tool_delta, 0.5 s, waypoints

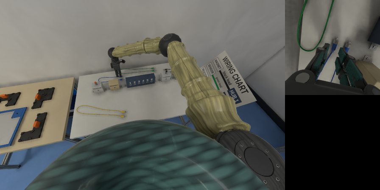R -235 750 736, -1 100 -1, 20 -1 -98, 28. Base. Head -14 57. Camera 798, 0 84 55, 100 0 0

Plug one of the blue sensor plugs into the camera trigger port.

R499500533 B500500500
